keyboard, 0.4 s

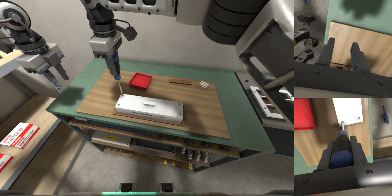R -119 240 339, 0 100 0, -18 0 -98, 29. L -339 281 324, 0 100 0, 19 0 98, 33. Base. Head 0 50. Camera 450, 0 77 64, 100 0 0

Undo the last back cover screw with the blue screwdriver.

R> a1 w1 e48 x29
